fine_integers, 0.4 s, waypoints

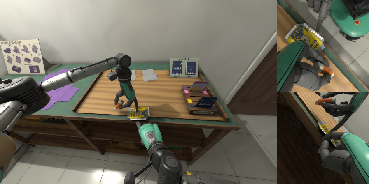R 388 91 744, 38 13 -91, 71 59 38, 0, tips 33 78 95, 29 110 121, 6 40 64, -10 37 59, -22 37 55. L 464 245 825, -22 59 -77, 10 80 59, 12, tips 16 -32 124, 21 -59 127, 4 -58 126, -13 -141 102, -20 -37 55. Base. Head 18 29. Camera 189 28 1204, 69 27 -67, 30 -95 -7
38796,9114,74383,12301,25321,4167,0,3308,7821,9471,2905,10978,12096,552,4014,6365,-966,3744,5891,-2184,3717,5456,46448,24547,82522,-295,-27480,-9133,1181,1556,-3156,12388,2114,-5914,12694,396,-5762,12568,-1280,-14106,10167,-2044,-3728,5468,0,0,0,3153,5109

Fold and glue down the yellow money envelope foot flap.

39737,9433,74631,12307,25324,4172,0,3305,7864,9444,2869,10924,12138,552,3973,6421,-969,3750,5885,-2168,3719,5446,46370,24638,82153,-301,-27242,-9479,0,1651,-4289,12070,2056,-5074,12390,409,-5292,12328,-1562,-14112,10170,-2017,-3670,5531,-1,-4,-3,3147,5110
